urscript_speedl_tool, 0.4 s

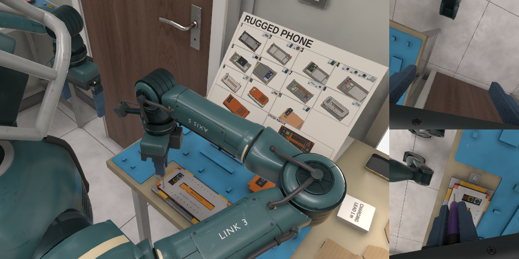R -56 551 474, 1 100 0, 18 0 98, 14. L -263 513 644, -1 100 1, -84 -1 54, 110. Base. Camera 1495, 2 68 73, 100 -3 0

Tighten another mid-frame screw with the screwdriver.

speedl(in_tool([0.000, 0.000, -0.005, 0.00, 0.00, -0.11]), a=5) # right
rq_move(255) # right
speedl(in_tool([0.000, 0.000, 0.000, 0.00, 0.00, 0.00]), a=5) # left
rq_move(0) # left
set_base([0.000, 0.000, 0.000])
